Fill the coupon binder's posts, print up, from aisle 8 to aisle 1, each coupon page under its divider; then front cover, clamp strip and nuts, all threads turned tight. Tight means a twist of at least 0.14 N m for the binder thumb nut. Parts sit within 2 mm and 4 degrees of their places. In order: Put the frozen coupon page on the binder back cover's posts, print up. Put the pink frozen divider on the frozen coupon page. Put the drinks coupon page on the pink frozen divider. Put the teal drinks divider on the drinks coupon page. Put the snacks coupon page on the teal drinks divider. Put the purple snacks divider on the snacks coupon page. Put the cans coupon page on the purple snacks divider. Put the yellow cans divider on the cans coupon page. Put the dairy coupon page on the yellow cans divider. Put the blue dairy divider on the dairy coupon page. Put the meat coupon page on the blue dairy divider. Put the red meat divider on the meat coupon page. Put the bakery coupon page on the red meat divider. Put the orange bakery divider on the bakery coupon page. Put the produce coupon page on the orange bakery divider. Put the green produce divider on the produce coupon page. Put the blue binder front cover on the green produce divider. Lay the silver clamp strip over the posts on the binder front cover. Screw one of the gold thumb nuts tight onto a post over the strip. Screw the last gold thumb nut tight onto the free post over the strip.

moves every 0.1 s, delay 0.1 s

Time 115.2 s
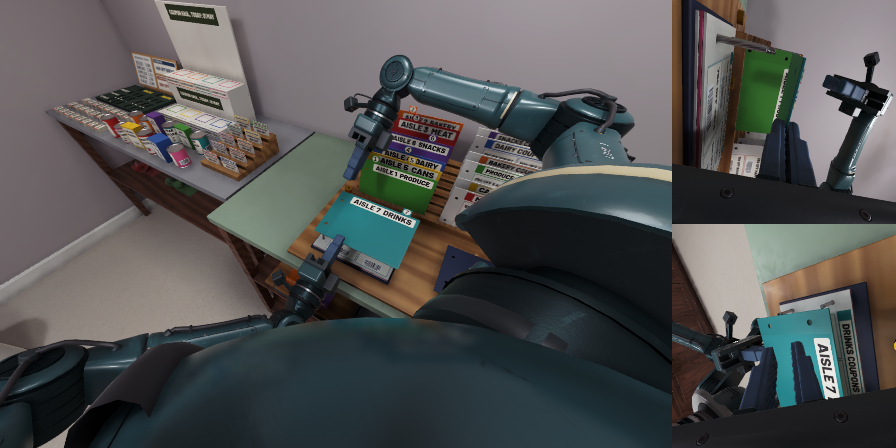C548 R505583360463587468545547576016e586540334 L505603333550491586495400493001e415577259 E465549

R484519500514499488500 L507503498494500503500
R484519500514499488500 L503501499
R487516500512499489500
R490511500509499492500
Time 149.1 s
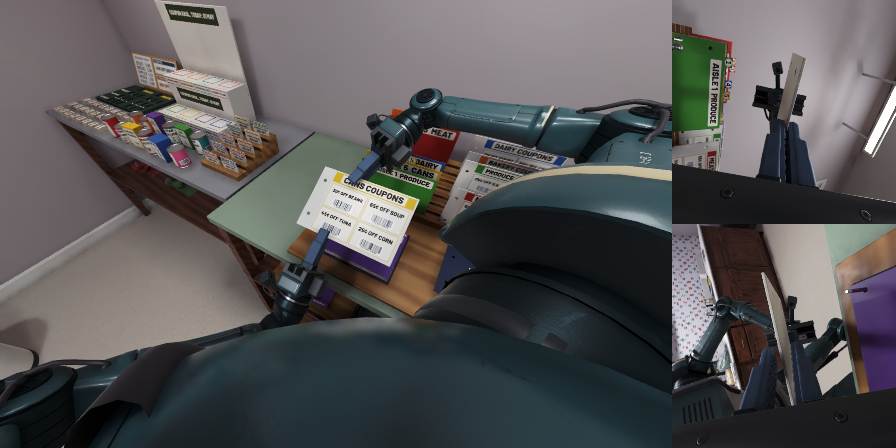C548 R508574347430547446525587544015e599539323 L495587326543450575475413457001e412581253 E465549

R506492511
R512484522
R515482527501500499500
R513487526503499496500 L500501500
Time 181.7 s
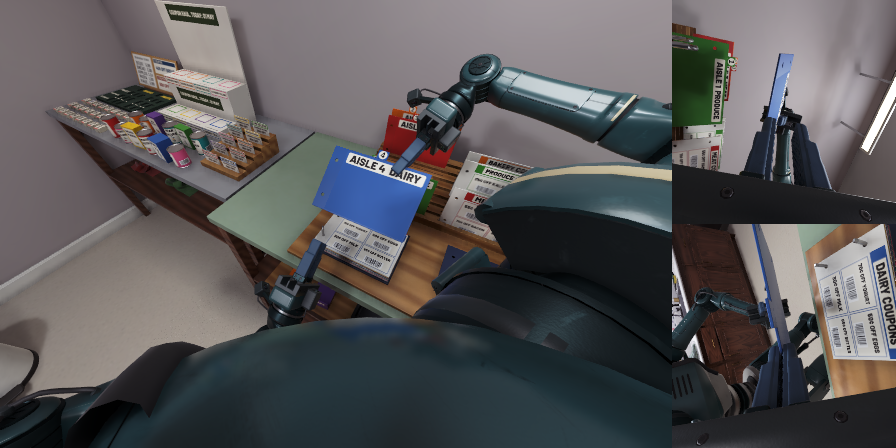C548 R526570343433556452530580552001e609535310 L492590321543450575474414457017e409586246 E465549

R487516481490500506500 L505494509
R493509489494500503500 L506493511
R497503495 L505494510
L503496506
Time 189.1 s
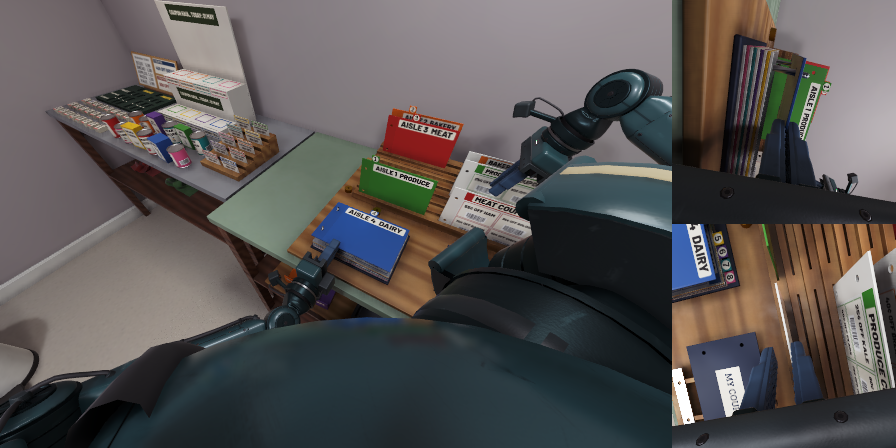C548 R588582351472594516550500587015e620547270 L501610335549500587499400501001e413586250 E465549

R500510501 L500501500
R500516501
R501521501 L500501500
R501519501501501500500
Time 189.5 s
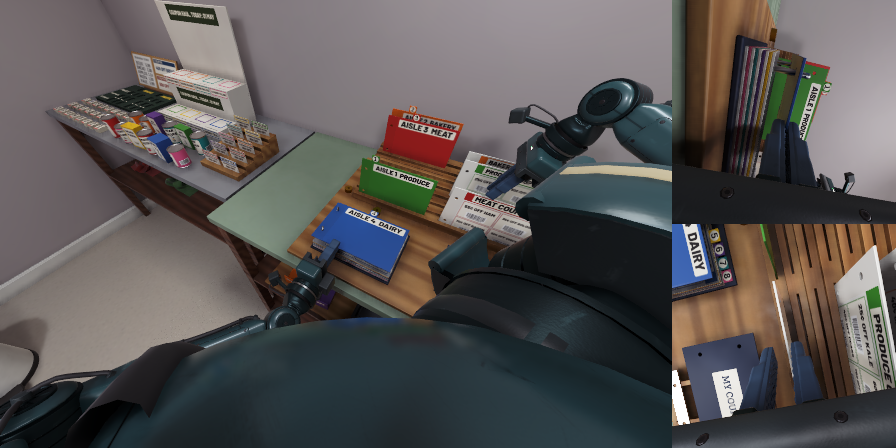C548 R588587352472595516550500587015e620547270 L501611335549500587499400501001e413586250 E465549

R500514500
R500507500 L500500500
hold
hold
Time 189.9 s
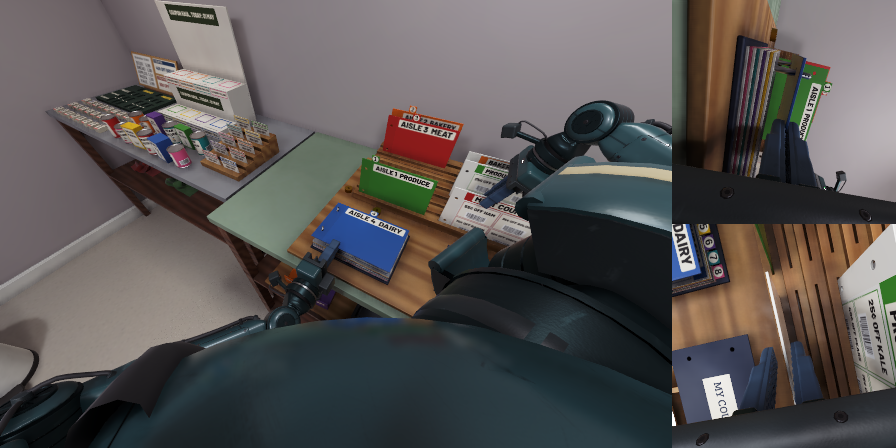C548 R588592352472594517550499586015e619548269 L501611335549500587499400501001e413586250 E465549

hold
R500500500500500500484 L500500500500500500516
hold
hold
hold
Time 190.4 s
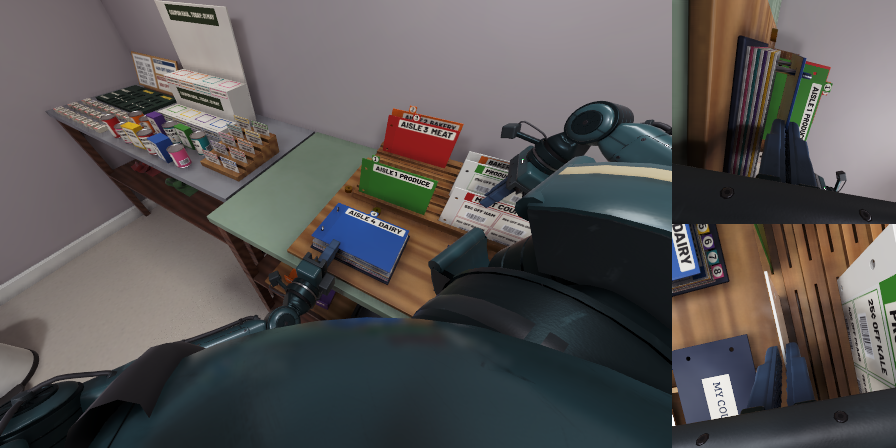C548 R588592352472594517550499586002e619548269 L501611335549500587500400501001e413586250 E465549

hold
hold
hold
hold
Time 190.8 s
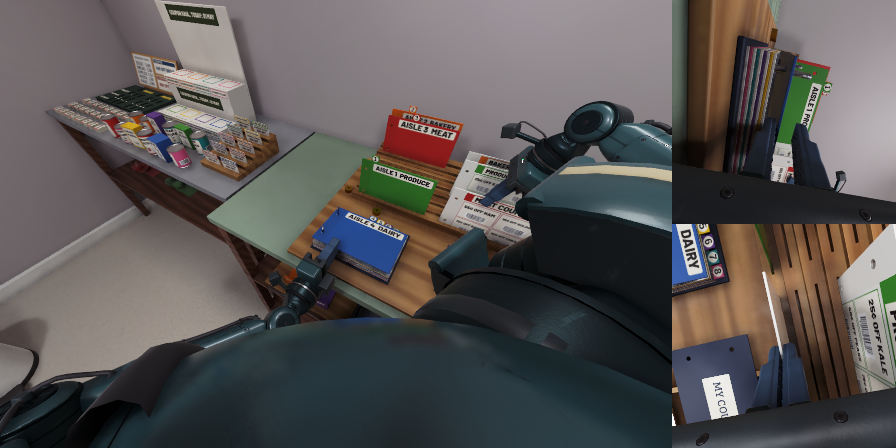C548 R588592352472594517550499586001e619548269 L501611335549500587499400501018e413586250 E465549

hold
R500499500
R500495500e499503502 L501500499
R500487500 L501500497
R500476500 L503500493
R500465500 L504500488
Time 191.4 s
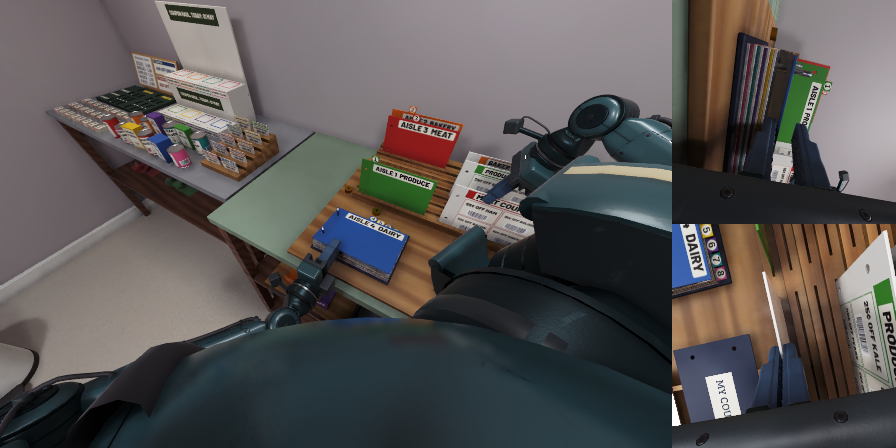C548 R588587352472594517550499586001e619548269 L501611334549500587500400501018e413587249 E465549

R500456500e501494509 L506500484
R500450500e500494516 L507500482
R500447501e500490519 L505497483502500499500
R500446501e501478516 L500493485505500497500
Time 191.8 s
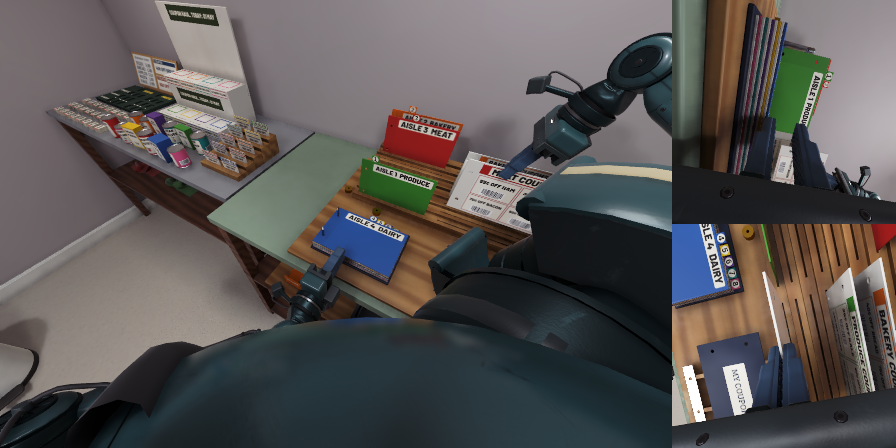C548 R588564352472594517551499586001e620545275 L504610326549498587498400499017e413589246 E465549

R496450500499500500500e501469513 L495487488509500495500e498504493
R488457500496499502500e500467514 L489480493513500493500e493503492
R477469500492499505500e497469519 L485476495516501492500
R465481500488500508500e495474522 L484474496517501491500
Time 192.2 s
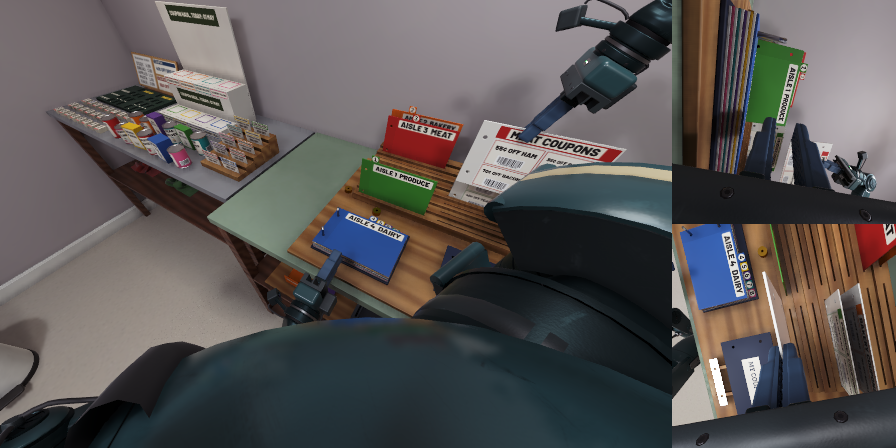C548 R583548352468594511550506587001e620531282 L500603323548480585490402483017e410589243 E465549

R457495499486500509500e494478521 L484475496516500491500
R453508498485500510500e494488521 L484475495516500491500
R451516496484500510500 L487479495514500492500
R451520495484500509500 L491485497510500494500
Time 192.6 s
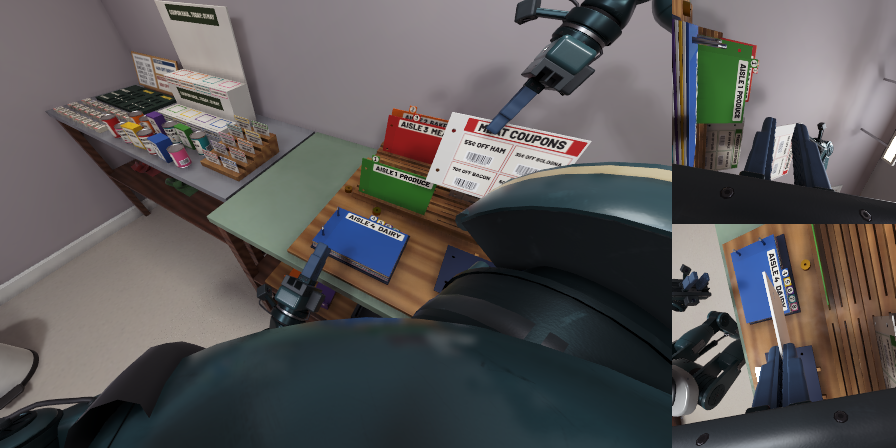C548 R563550351456589491547532582001e617526291 L493593321544455578477410462017e409588243 E465549

R451522495484500509500 L495491498506501496500
R451522496484500509500
R450522496484500510500
R450522496484500510500
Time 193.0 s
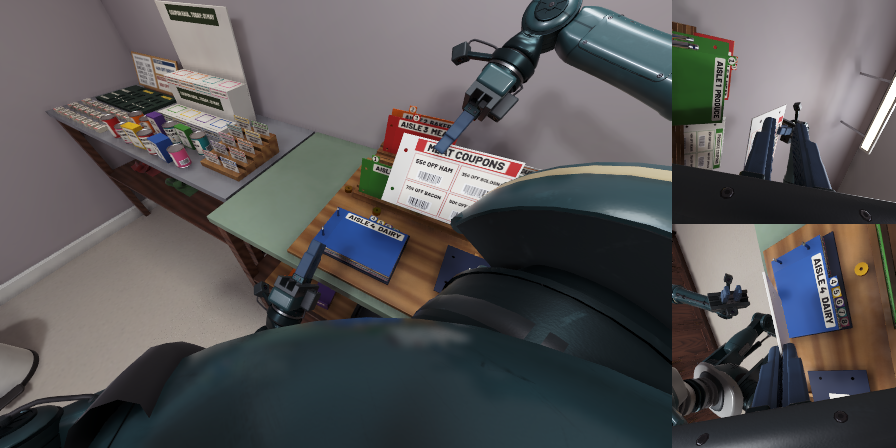C548 R542559349444578471541556572001e613528302 L492591321544450575474413457017e409588244 E465549

R451522496484500509500
R451521496485501509500
R451521496485501509500 L500499501
R453520497485500509500 L501498502
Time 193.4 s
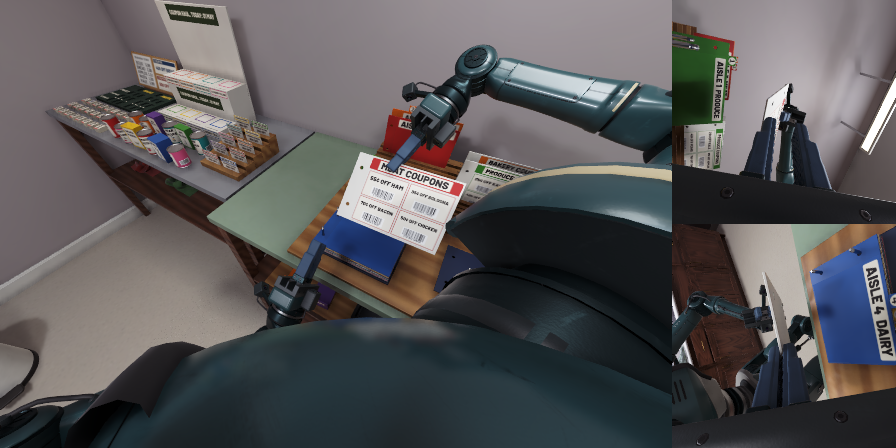C548 R521569347435561455533576556001e606533315 L492590321543450575474413457017e409588244 E465549

R460517498487500508500 L503496506500499500500
R470513499490500506500 L505494510
R482508499494500504500 L507493510
R493503500 L505494508
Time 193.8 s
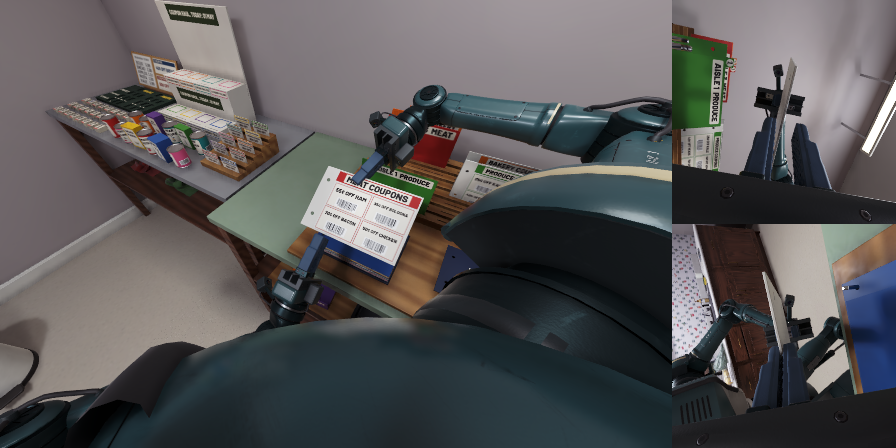C548 R507575346430547446525587543001e599538323 L494588325543450575474413457017e411588246 E465549

L503496506
hold
hold
hold
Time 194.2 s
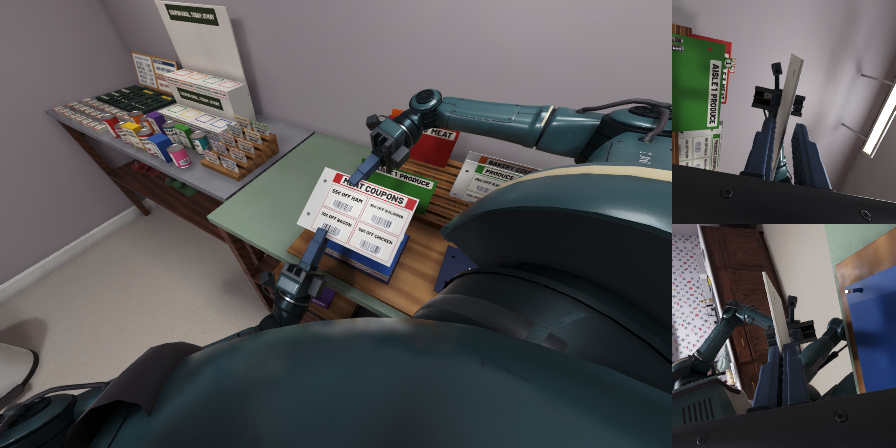C548 R507575346430547446525587543001e599539323 L495587326543450575474413457017e412588247 E465549

L500500500500500500482
hold
hold
hold
hold
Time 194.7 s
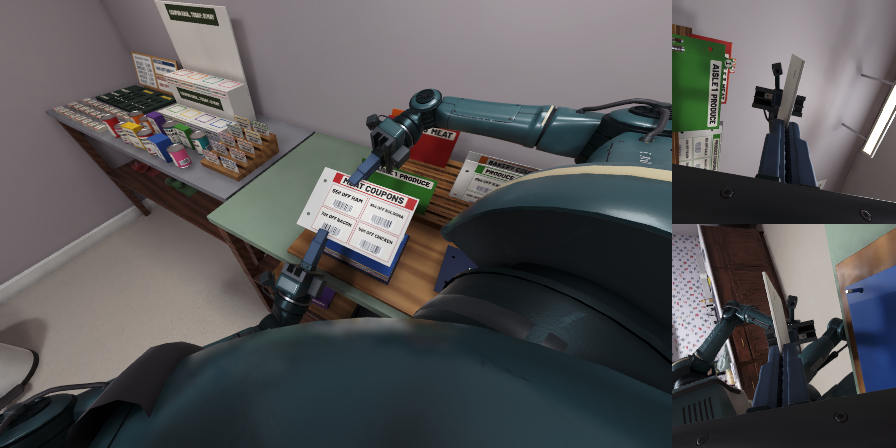C548 R507575346430547446525587543001e599539323 L495587326543450575474413457001e412588247 E465549

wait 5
R500500500500501500514
hold
hold
hold
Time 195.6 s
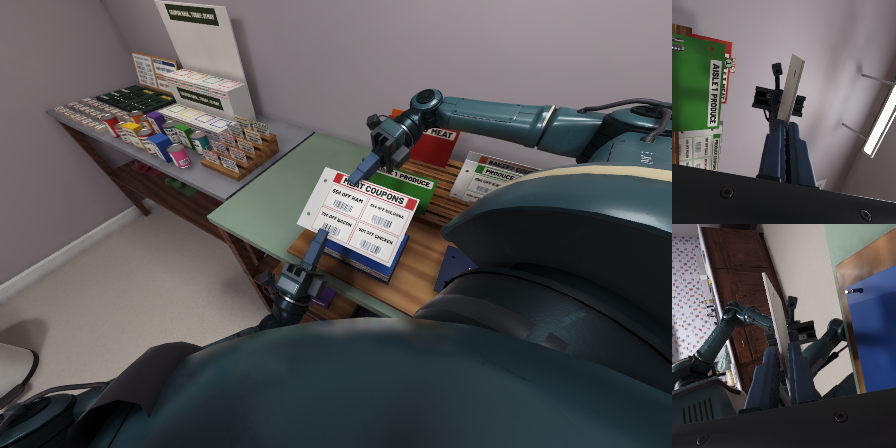C548 R507575346429547447525587543015e600538323 L495587326543450575475413457001e412588247 E465549

R501499501
R502497503
R506491511
R512484522
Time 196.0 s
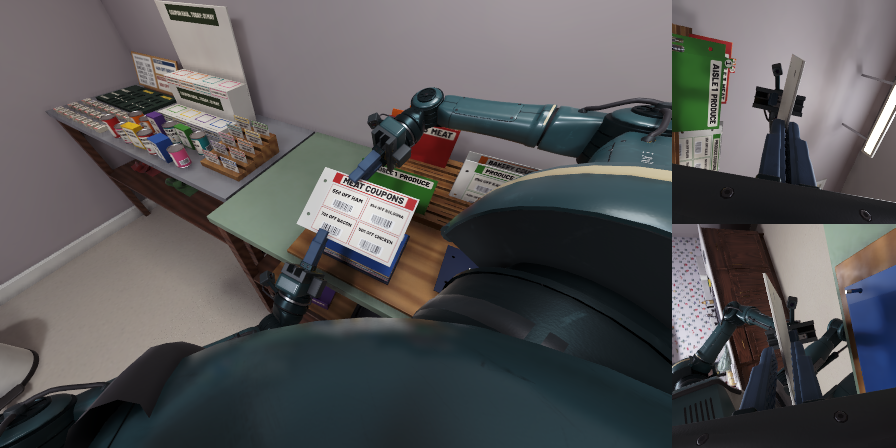C548 R509573348429547447525587543015e599538323 L495587326543450575475413457001e412588247 E465549

R515483528501499499500
R513487526503498496500
R506497518506497493500 L502504502498500501500
R498509510510496490500 L504509505495500503500
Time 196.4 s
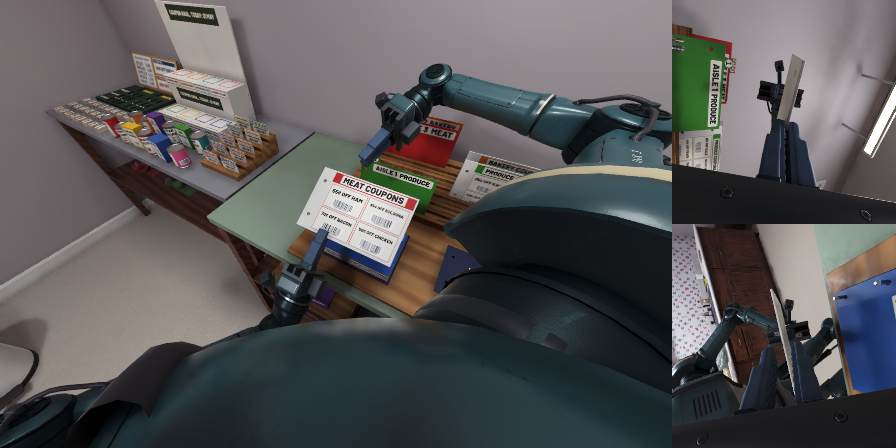C548 R514568359433553447528583548015e595539327 L495588326543451576475413458001e412588247 E465549

R493518504512495488500 L507516508491500505500e501498503
R491521501513495487500 L510523512487501507500
R490521501513495487500 L512526513485500509500
R489521501514496488500e491497508 L513526512484500509500
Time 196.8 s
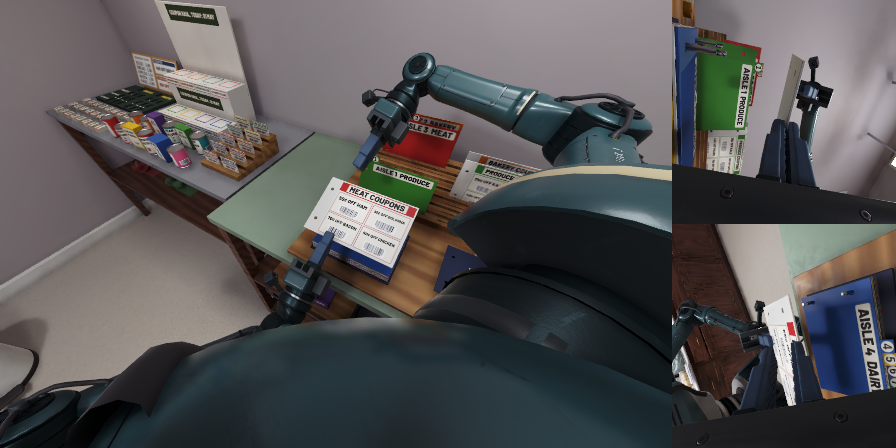C548 R510576360449573455538567564015e591540331 L499597331547469583484405473001e413588248 E465549

R486520500514497488500e491498507 L515522507484500509500
R485519499514498487500 L517516501484500508500
R483520499514499487500 L517510497487500507500e503498504
R484520500514499488500 L513505496490500505500e501493509
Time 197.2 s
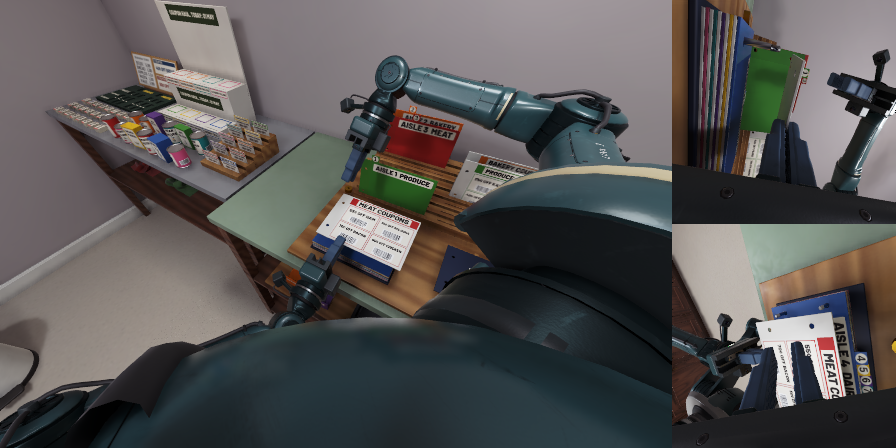C548 R503586360467590472547541578015e586540334 L506604332550495587497400496001e415589248 E465549

R484519500514498488500 L507503497494500504500e500492509
R484519500514498488500 L503502498
R486516500512499489500
R490511500509499492500
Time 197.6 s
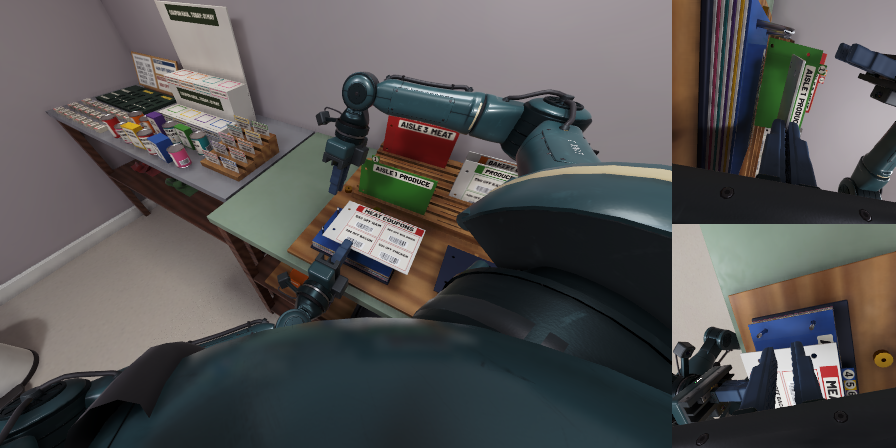C548 R497592360481597487549520585015e578542339 L508605331550500587500400500001e415587251 E465549

R494506500505499495500
R498503500502500498500
R500501500
hold
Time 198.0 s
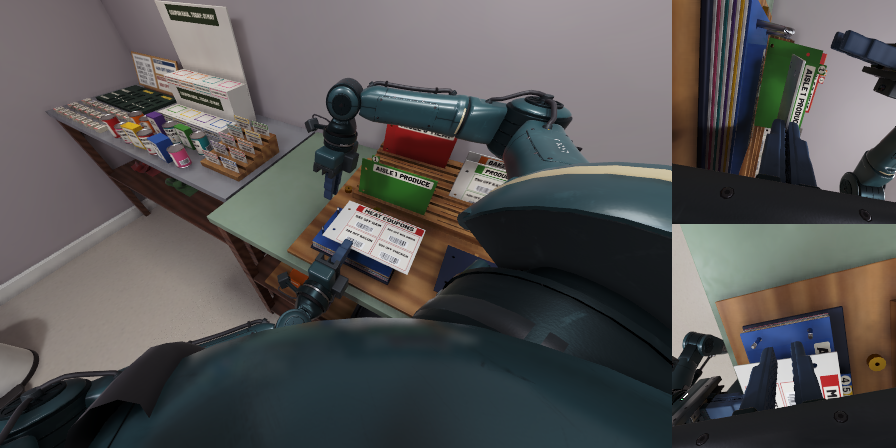C548 R496594360486599492550514586015e575542340 L508605331550500587500400500001e415587250 E465549

hold
R506495504501500501500 L496500502
R513490509 L492500505
R523482516502500501500 L487501508500499500500
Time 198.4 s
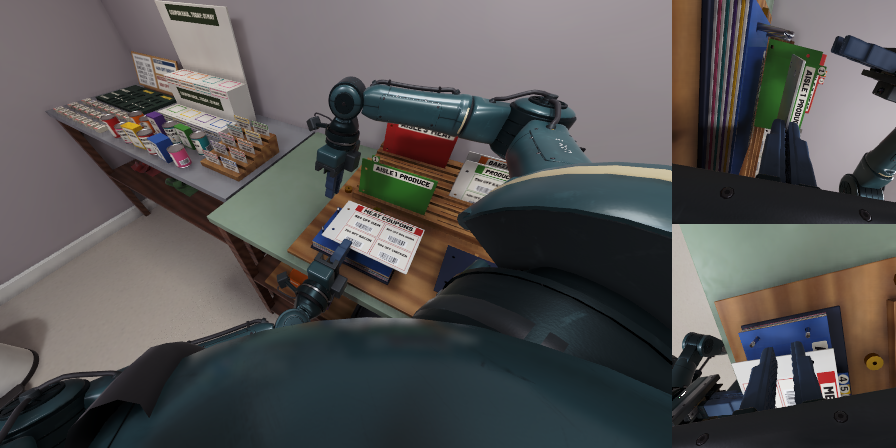C548 R498592361485599493550514586015e577541339 L506605332550500587500400500001e414586250 E465549

R530477522503500502500 L485501510
R535473525504500503500 L487502509
R537474525503500502500 L491504506
R537475527503500502500 L495506503
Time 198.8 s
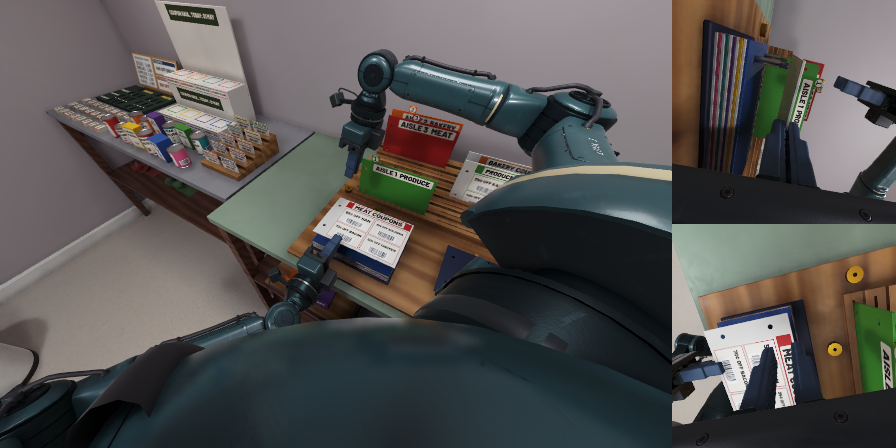C548 R512581371482598498549511586015e586538334 L501606335549500587500400500001e412585250 E465549

R538479527504500502500 L498507501
R540485528504501502500 L500507500
R541490529504501502500 L500507499
R542493530504500502500 L501505500500501500500
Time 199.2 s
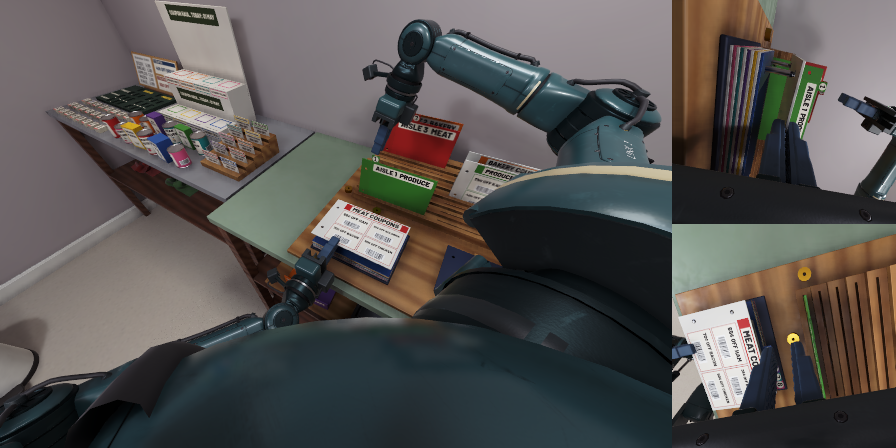C548 R531574385478598504550508586015e593536329 L500609336549500587500400500001e413587249 E465549

R542493530505500502500 L501503501
R542494530505501503500 L500502501500499500500
R542494529504501503500 L499501501
R543494530504500502500 L499500500
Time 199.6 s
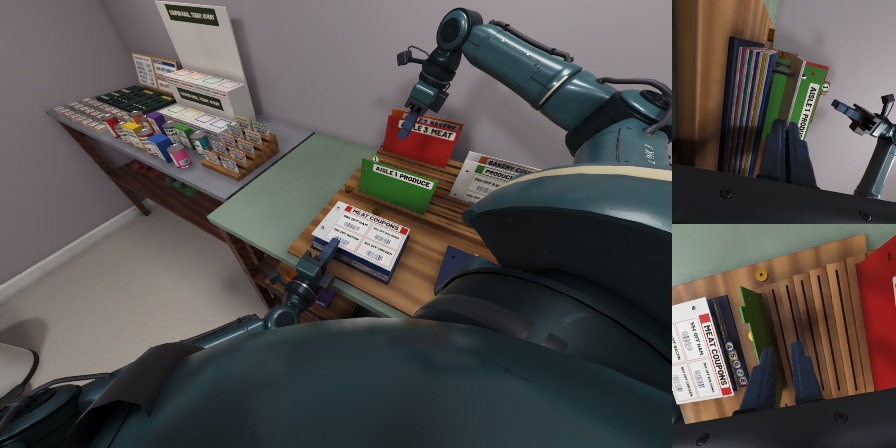C548 R547572396475596509550505587015e596535326 L501610336549500587500400501001e413587249 E465549

R542494530504500502500 L499500499
R540494529505501502500e495496504 L500501499500500500500
R539494528505501502500e493495506 L501501499500501500500e502499499
R531495522 L501501500e500501501
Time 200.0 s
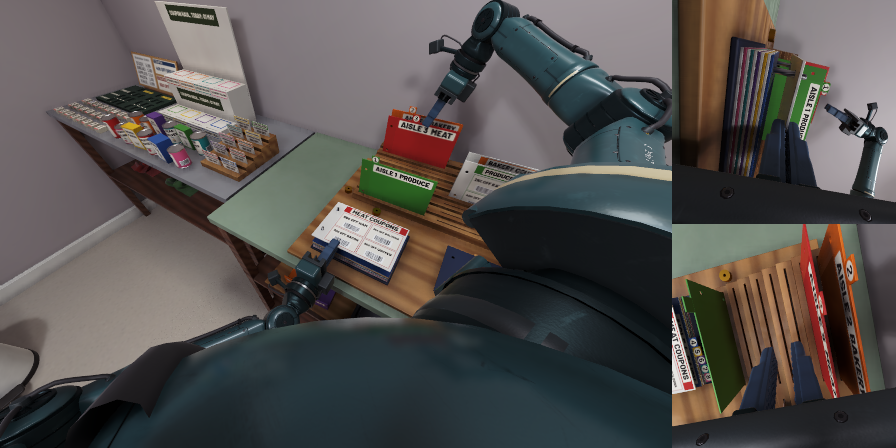C548 R565570408471595515550502586015e594535328 L500611336550500587500400501001e414587249 E465549

R520497515502500500500 L500501501
R509498508 L500500501500499499500
R503499502501500500500 L500499500
R500500500
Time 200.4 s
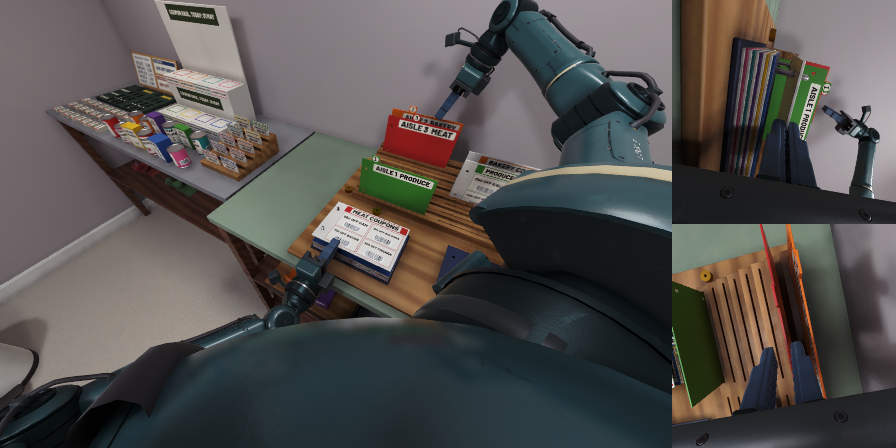C548 R570568412471594516550500587015e592535330 L501610336549500587499400501001e414587249 E465549

L499500500
hold
hold
R500503500
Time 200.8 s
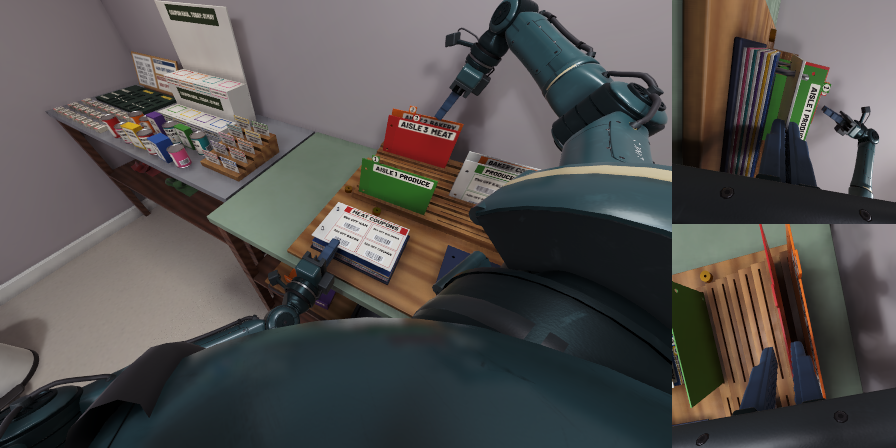C548 R570568412471594516550500587015e592535330 L500610336549500587499400501001e413587249 E465549

R500507500
R500512500
R501516499
R501518499
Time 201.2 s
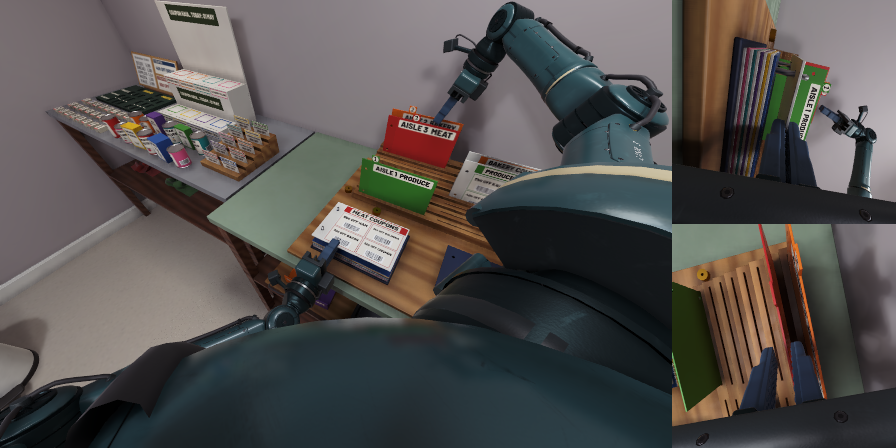C548 R570573412471594516550500587015e593536329 L500610336549500587499400501001e413587249 E465549

R500517500
R499514500
R500509499
hold
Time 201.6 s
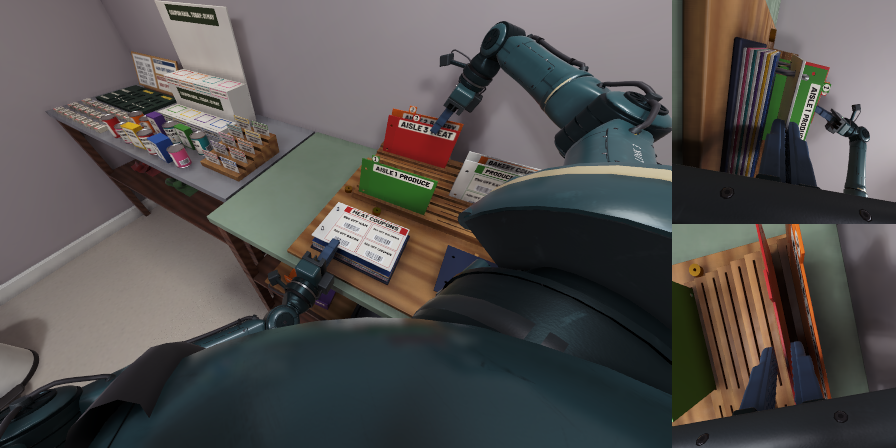C548 R570579412471594516550500587015e594537328 L500610336549500587499400501001e413587249 E465549

R500501500
hold
hold
R500500500500500499484 L500500500500500500516
hold
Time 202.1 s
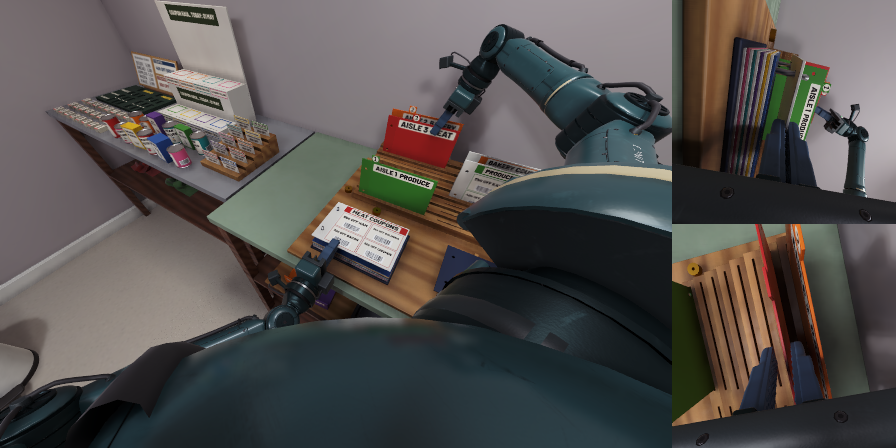C548 R570579412471594517550500587010e594537328 L500610336549500587499400501001e413587249 E465549

R500500500500500500500
hold
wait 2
R500498500
R500491500 L501500498
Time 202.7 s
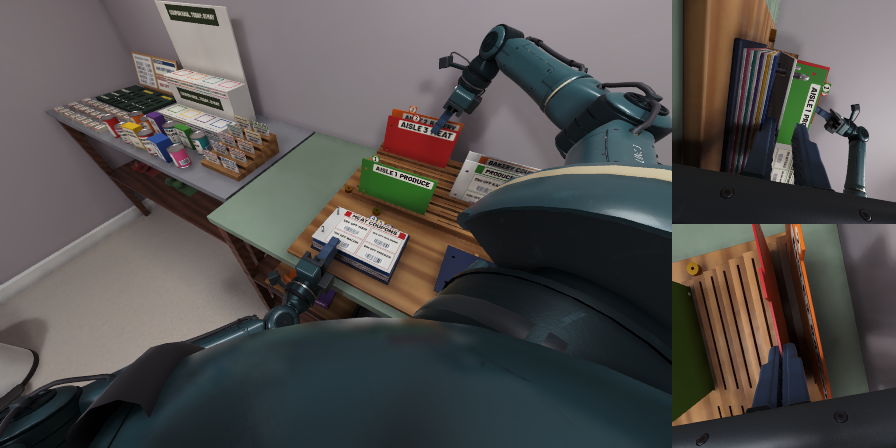C548 R570579412472594516550500587001e594537328 L500610336549500587499400501018e413587249 E465549

R500481500e499493501 L502500496e500501499
R499468499501500500500 L503500491
R498457498502500499500 L505500486
R497450498503500498500 L507499482
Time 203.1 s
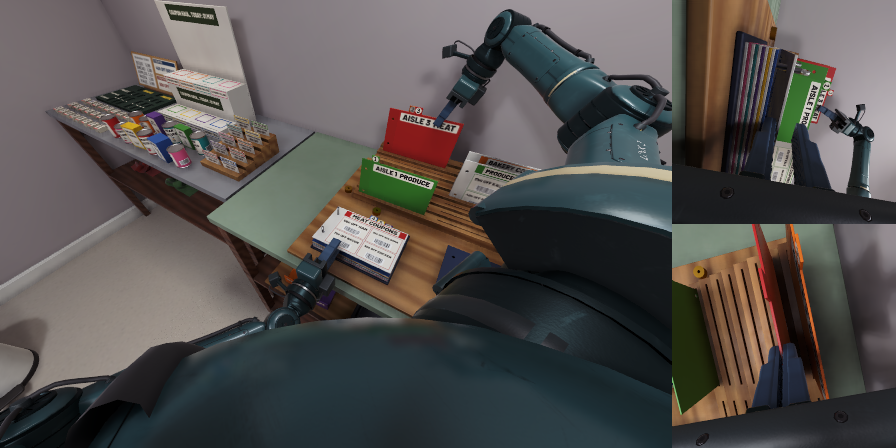C548 R570569412472594517550499587001e593534329 L501610333549500587499400501018e413588247 E465549

R497447497503500498500 L506498481501500500500
R498446497503500498500 L503495484504500498500
R497447496503500498500 L499491487507500496500
R495454493 L492484491511500494500
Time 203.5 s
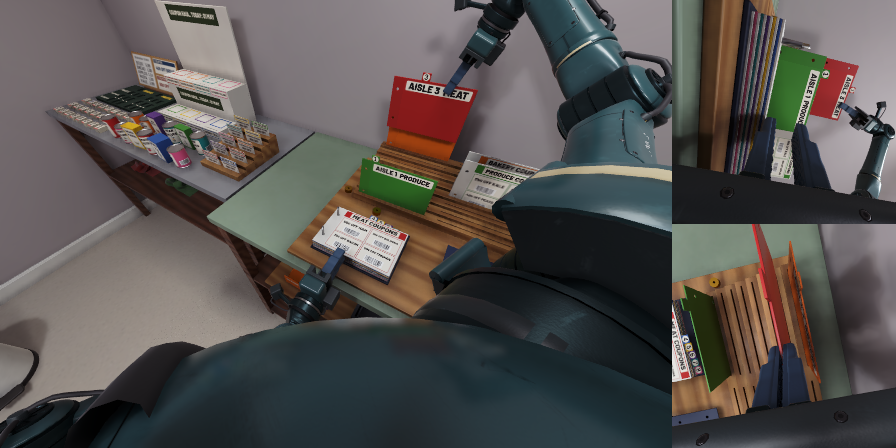C548 R569546410475594522550494586001e589528332 L503609326549496587497400497017e412590244 E465549

R492464488499500501500 L487478494514500492500
R486484479493500504500 L485475495516500491500
R481503470488500507500 L485475495517500491500
R477515464485500509500e516511489 L485476495517501491500
